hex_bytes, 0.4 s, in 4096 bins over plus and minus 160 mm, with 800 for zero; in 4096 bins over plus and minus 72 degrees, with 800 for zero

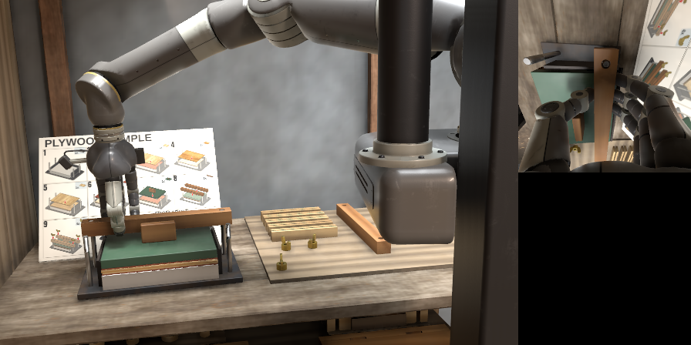R -305 332 1098, 0 100 9, -18 -8 98, 26, tips 0 -28 175, 30 21 177, 0 22 178, -30 22 178. Base. Camera 1265, -1 21 98, 100 3 0

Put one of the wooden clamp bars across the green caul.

7F87FC87B800800800ED48008008008008008008008008008007E87ED800800800
